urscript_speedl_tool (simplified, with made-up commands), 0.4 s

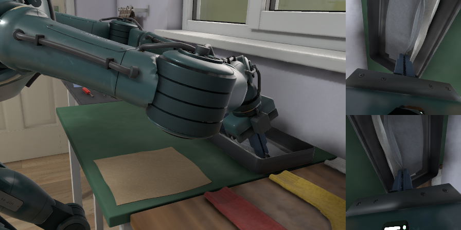R 214 298 649, 42 89 20, 79 -46 40, 3. L 156 295 775, 42 88 21, -79 47 -39, 3. Base. Camera 327, 1 32 95, 100 -3 0

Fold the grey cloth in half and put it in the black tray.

right: speedl(in_tool([0.001, -0.006, -0.006, 0.00, -0.01, -0.03]), a=5)
right: rq_move(255)
left: speedl(in_tool([0.001, 0.011, -0.005, 0.00, 0.00, 0.00]), a=5)
left: rq_move(250)
set_base([0.000, 0.000, 0.000])
